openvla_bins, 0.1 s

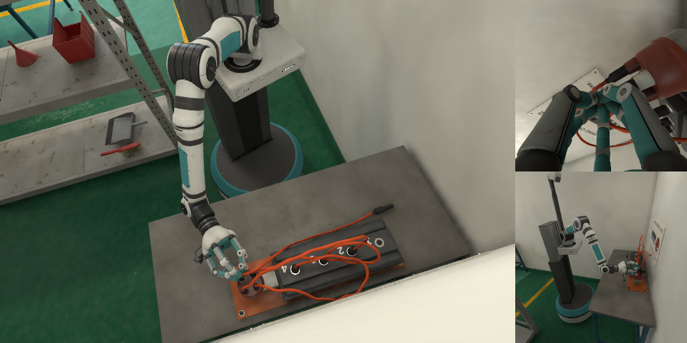R -51 280 787, 56 71 -42, 82 -52 22, 5, tips 0 -12 144, 9 -10 141, 11 7 143, 0 6 140, -13 -1 144. Base. Camera 1828, -9 -44 -89

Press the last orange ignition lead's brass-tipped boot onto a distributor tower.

128 128 128 128 128 128 30 128 128 128 128 127 127 128 128 128 128 128 128 128 128 128 128 128 128
